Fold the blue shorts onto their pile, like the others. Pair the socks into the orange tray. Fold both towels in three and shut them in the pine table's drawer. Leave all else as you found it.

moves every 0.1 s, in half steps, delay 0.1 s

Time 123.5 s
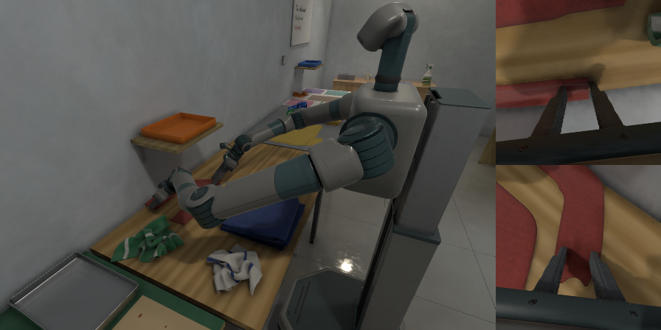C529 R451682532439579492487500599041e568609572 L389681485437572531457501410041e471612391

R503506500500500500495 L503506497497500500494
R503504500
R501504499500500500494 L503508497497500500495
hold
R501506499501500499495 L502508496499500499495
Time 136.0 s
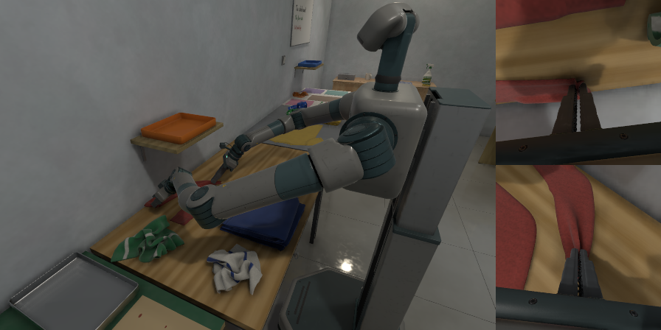C529 R451682532438578492487500599003e569609573 L390681485436571531457500410006e471613390

R527460492498500515500 L530466492504500510495
R532452490498500515500 L534456493506500513500
R535452488498500515500 L536454495506500513500
R535456488498500513500 L536456495506500513500
R533458486499500511500 L538458498506500513500
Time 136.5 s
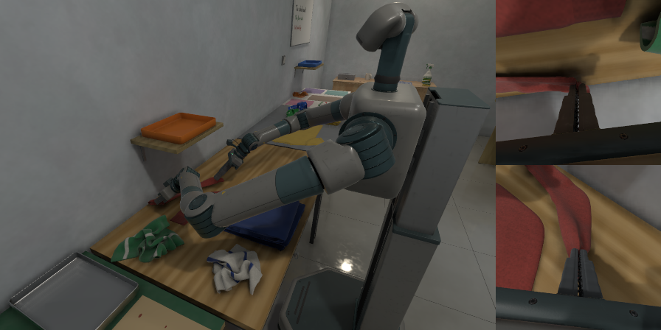C529 R457674530431572491487500599003e578611577 L396674483431565533457500410003e472615382

R535458488500500508500 L540458497505500512500
R536460487500500508500e527494516 L543460497505500512500e503504479
R539462484 L543462494
R542466481 L544466490
R544470480500500497500 L547470487499500499500
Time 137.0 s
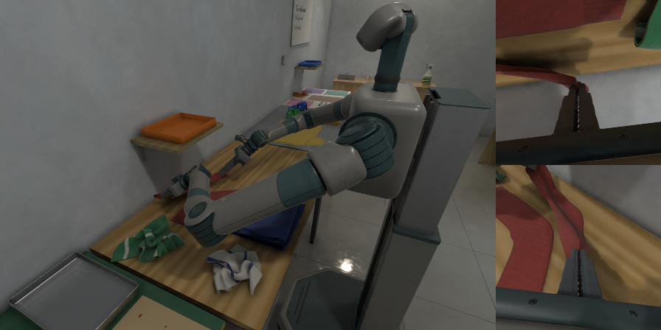C529 R464666528427567491488499599003e585610580 L404666483427558535457500410003e472616376

R545474479500500492500 L549474486498500494500
R547476477501500486500 L549476483496500490500
R548478476502500482500 L549478483494500487500
R551484473504500480500 L552484480492500485500e491480490
R553492472503498479500 L551492476491500484500e492480488
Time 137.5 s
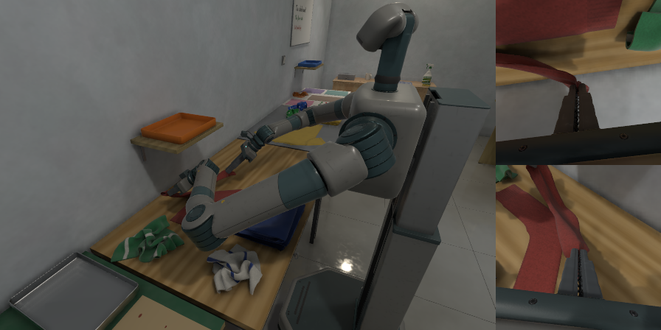C529 R473661523432573492488500599003e586607582 L414661479430563533457500410003e471614372

R547506469502498482500 L546506470493500483500e495486486
R540520467501500483500 L539520468494500484500
R533534465502500485500 L532532466494500484500
R526538466502500487500e475512484 L526538466494500487500
R523542466502500487500 L522540464494500487500
